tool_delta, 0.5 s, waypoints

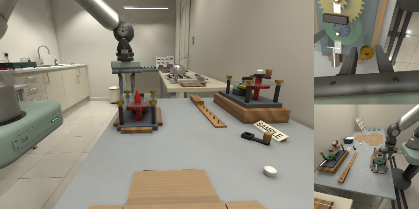R -125 130 666, 0 100 0, -97 0 -25, 33. Base. Camera 1029, 0 28 96, 100 1 0

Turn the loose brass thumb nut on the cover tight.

R501500500500500365500 B500500500
